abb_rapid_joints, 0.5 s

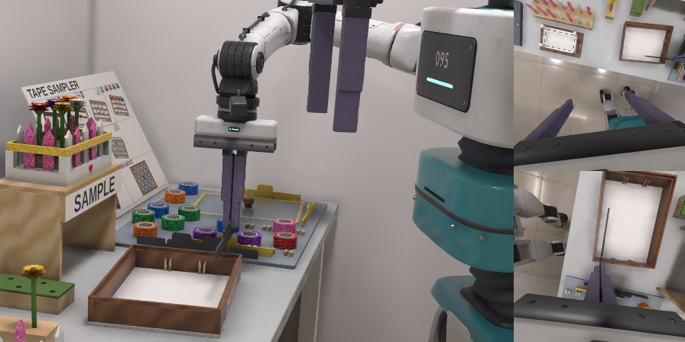R joints 104 48 -111 116 95 -75 -10, 405 -190 98, 0 5 -100, 97 -25 -1, 2. L joints 136 46 -102 112 -52 99 -114, 345 187 336, 0 0 -100, 0 -100 0, 128. Torso joints 400. Camera 557 1064 458, -15 -97 -21, -99 14 6
T_ROB_R: MoveAbsJ [104.4,48.2,-110.6,116.0,95.4,-74.7,-9.9], vmax, fine, tool0;
T_ROB_R: g_MoveTo 2.0;
T_ROB_L: MoveAbsJ [136.5,45.9,-101.7,112.4,-52.1,98.7,-113.8], vmax, fine, tool0;
T_ROB_L: g_MoveTo 128.0;
Set_torso [399.5];

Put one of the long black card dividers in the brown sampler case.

T_ROB_R: MoveAbsJ [99.0,29.1,-107.1,97.9,97.2,-73.0,-10.0], vmax, fine, tool0;
T_ROB_R: g_MoveTo 0.0;
T_ROB_L: MoveAbsJ [136.5,45.9,-101.6,112.4,-52.0,98.7,-113.8], vmax, fine, tool0;
